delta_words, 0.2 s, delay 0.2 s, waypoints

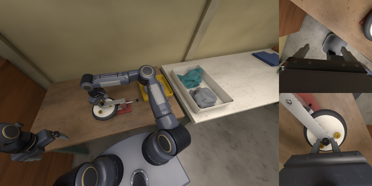R -268 583 336, 0 100 0, -36 0 -93, 36. L -418 517 57, 0 100 0, 73 0 68, 110. Base. Camera 1508, 0 80 59, 100 0 0

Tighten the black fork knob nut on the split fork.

R right 0 cw 19 close 36 L right 0 B500500500
